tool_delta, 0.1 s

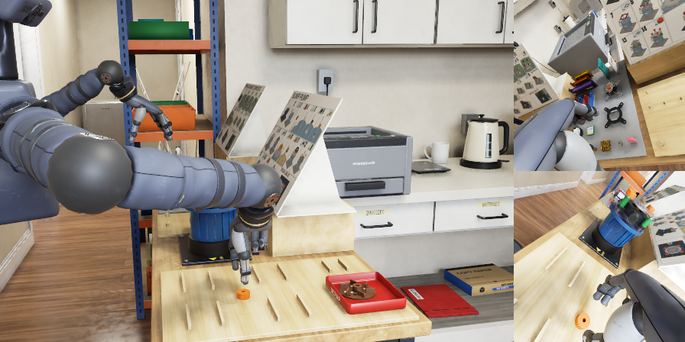R -32 381 915, 0 100 4, -19 -4 98, 44, tips 15 17 124, 24 76 125, 7 77 125, -10 40 66, -21 39 60. L -321 206 1515, 0 100 0, -85 0 -53, 96, tips 15 12 123, 21 -106 124, 4 -106 125, -13 -107 122, -28 -104 102. Base. Camera 446, 0 20 98, 100 1 0

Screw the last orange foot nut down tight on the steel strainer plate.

R499501518500500500499t500500500i500499500m500500500r500500500l500500500 L500500500 B500500500
